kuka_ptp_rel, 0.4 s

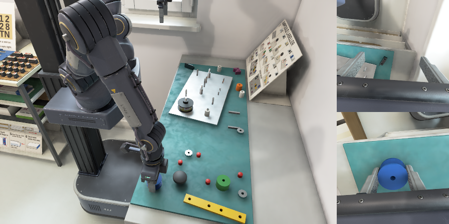R joints 30 34 -8 115 -30 23 -7, 342 -405 22, 0 0 -100, 4 100 0, 51. L joints 9 -17 -22 116 -25 71 -24, 233 416 283, 0 0 -100, 0 100 0, 110. Torso joints 529. Base. Camera 461 -833 714, -12 74 -66, 99 16 0

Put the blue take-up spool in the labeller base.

R: PTP_REL {A1 -0.65, A2 -2.18, A3 0.36, A4 0.76, A5 0.42, A6 1.64, A7 0.00}
R: GRIP(40.7)
L: PTP_REL {A1 0.02, A2 -0.01, A3 -0.06, A4 0.01, A5 0.01, A6 -0.04, A7 -0.06}
